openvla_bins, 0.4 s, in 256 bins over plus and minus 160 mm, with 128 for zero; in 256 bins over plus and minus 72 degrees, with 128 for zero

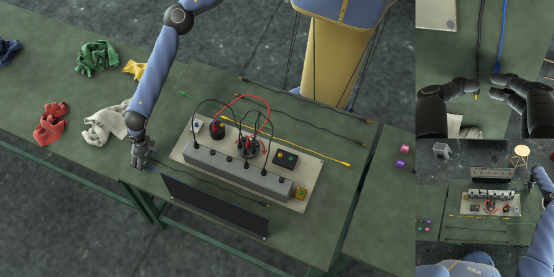R -290 96 1958, 1 48 88, -43 80 -43, 17, tips 0 -20 159, 15 20 160, -15 19 160. Base. Camera 2623, -9 -47 -88

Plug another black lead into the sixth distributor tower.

128 119 135 128 129 129 29 128 128 128 128 128 128 128 128 128 128 128 128
